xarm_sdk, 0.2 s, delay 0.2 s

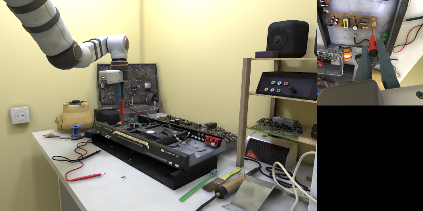R 502 -262 915, 0 -1 -100, -97 26 0, 14. Camera -353 -533 1070, 97 14 -19, 15 -99 0
arm.set_servo_cartesian([502.0, -262.3, 915.1, -179.9, -0.7, -105.1])
arm.set_gripper_position(125)

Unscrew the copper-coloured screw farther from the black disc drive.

arm.set_servo_cartesian([500.2, -269.3, 912.0, -179.7, -0.2, -157.8])
arm.set_gripper_position(46)
